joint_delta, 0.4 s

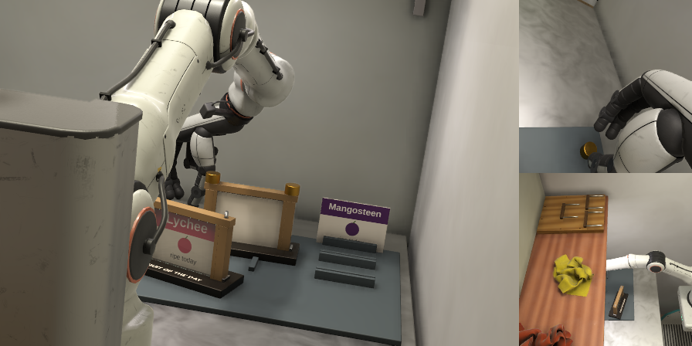R joints 6 54 57 25 65 -101, 827 60 68, 2 4 -100, 56 83 4, 31, tips 21 41 176, 34 93 178, 8 93 177, -14 57 93, -30 56 85. Torso joints 555. Base. Camera -702 -247 563, 96 11 -27, 14 -98 12

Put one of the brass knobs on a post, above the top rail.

R499517509520476479498t501502500i500499500m500498500r500500500l500500500 B500500500
